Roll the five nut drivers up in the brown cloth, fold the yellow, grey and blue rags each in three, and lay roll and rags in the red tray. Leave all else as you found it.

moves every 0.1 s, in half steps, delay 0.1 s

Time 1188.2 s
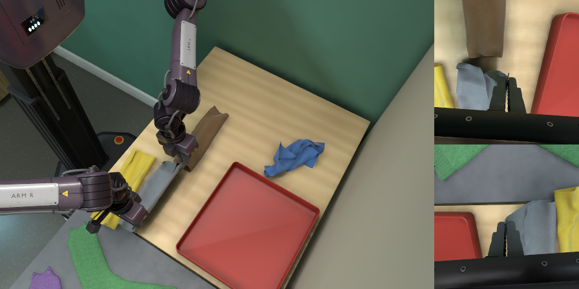C561 R450763332519597488417522552002e371671318 L482762382519598488583478448003e482680463

R490482506492500490500 L492484506494502488500
R492486504494502492500 L494490506496502492500
L498494504
hold
R498500502
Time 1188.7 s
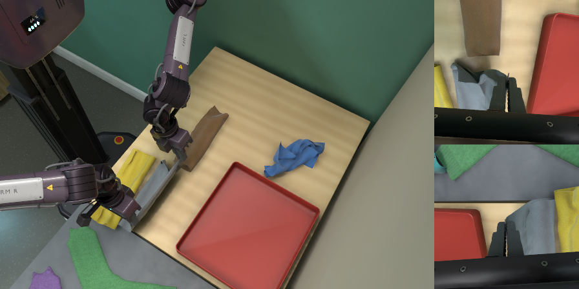C561 R449759333526595483420531551002e364669316 L480759383526595484580469449003e483680466

hold
hold
Le508484492
Le518468484
Le520460478
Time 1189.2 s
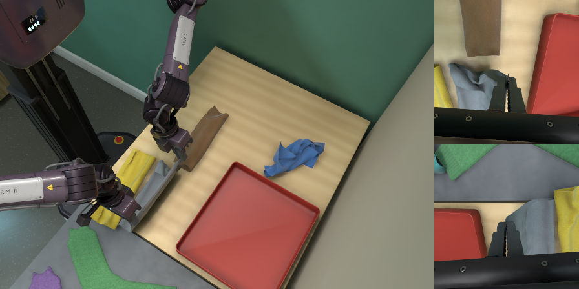C561 R449759333526595483420531551002e364669316 L480759383526595484580469449003e483678465

Le520456476
Le518456476
Le512464480
hold
hold
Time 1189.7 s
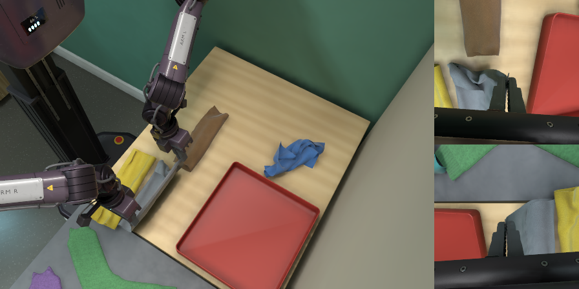C561 R449759333526595483420531551002e364669316 L480759383526595484580469449003e488668460

hold
R500498502
L500500504
R500496502 L500496504
R498490502498500496500 L500490504498498498500
R498480502496500494500 L500482504496498494500
R498472502494500492500 L500472504494500490500
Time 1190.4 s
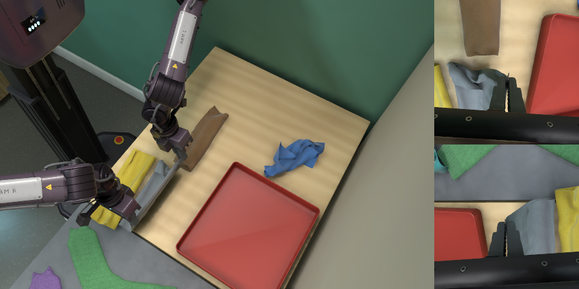C561 R449758333527595482420532551002e363669316 L480758383527595483580468449003e489667460

R500464500492500488500 L500466504492500488500
R500462502492500488500 L500462502492500488500
R500460502492500486500 L500462502492500488500e508484500
R500460500490500486500 L502462502492500486500
R500460502490500488500 L500462504492500486500
